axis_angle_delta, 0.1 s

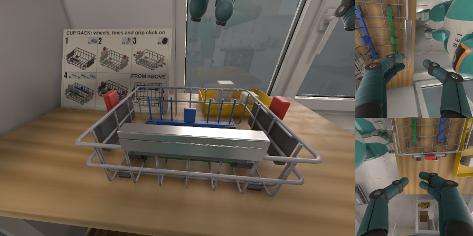R 299 -288 257, -5 3 -100, 92 -38 -6, 21, tips 0 -20 145, 12 19 146, -12 19 147. L 303 -86 264, -9 20 -98, -91 39 17, 38, tips 0 28 145, 12 -27 147, -12 -27 147. Base. Head -16 31. Camera 194 -25 230, 82 -24 -51, -28 -96 0

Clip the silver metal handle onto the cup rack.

done
